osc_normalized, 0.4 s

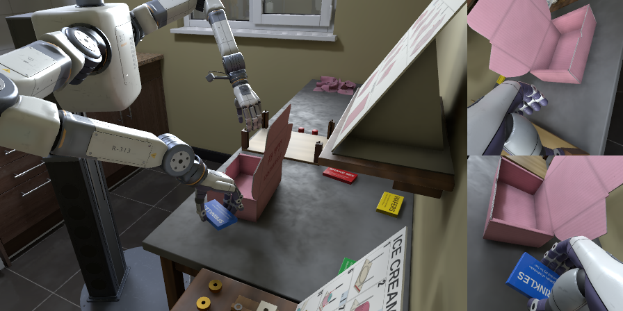R 385 -346 101, 0 -1 -100, 81 59 0, 51, tips 15 12 125, 21 78 126, 4 78 126, -12 78 121, -28 90 109. L 475 125 130, 7 2 -100, -37 93 0, 70, tips 15 -4 124, 21 -89 125, 4 -89 125, -13 -90 122, -27 -88 109. Base. Camera 435 -1003 602, -1 88 -47, 100 -1 -2

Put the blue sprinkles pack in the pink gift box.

[0.094, 0.560, 0.077, 0.000, 0.006, 0.286, 0.25, 0.000, 0.000, 0.000, 0.000, 0.000, 0.000, 0.000, 0.000, 0.000, 0.000, 0.000, 0.000, 0.000, 0.000, 0.000, 0.000, 0.000, 0.000, 0.000, 0.000, 0.000, -0.45, 0.000, 0.000, 0.000, 0.000, 0.000, 0.000, 0.000, 0.000, 0.000, 0.000, 0.000, 0.000, 0.000, 0.000, 0.000, 0.000, 0.000, 0.000]
